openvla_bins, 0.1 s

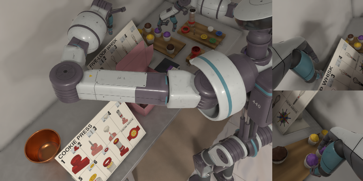R 204 -407 1820, 9 63 77, -98 -6 16, 41, tips 22 16 154, 22 100 155, 8 54 93. L -145 -335 1487, 11 58 81, 28 76 -59, 14, tips 22 -33 153, 23 -82 154, 9 -54 93. Base. Camera 2159, -10 -58 -81

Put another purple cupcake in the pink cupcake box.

129 134 135 128 128 128 98 128 128 128 128 128 128 128 128 128 128 128 128 128 128 128 31 128 128 128 128 128 128 128 128 128 128 128 128
